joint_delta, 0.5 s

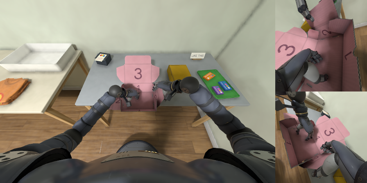R joints 23 42 -32 128 44 -78 15, 445 -142 895, 2 2 -100, 80 60 3, 82, tips 16 -3 124, 21 94 125, 4 94 125, -13 94 122, -27 94 107. L joints 19 19 -38 105 33 -70 -9, 470 32 777, 1 0 -100, -62 78 -1, 52, tips 15 -13 124, 21 -81 125, 4 -80 125, -13 -81 121, -27 -83 109. Torso joints 691. Base. Head 0 55. Camera 120 -1 1392, 58 0 -82, 0 -100 0

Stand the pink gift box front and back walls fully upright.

R481409385547345365641502t499500500i500502500m500503500r500502500l500502499 L492499498486497517494485t502492500i500501500m500498500r500500500l500499500 T499 B500500500
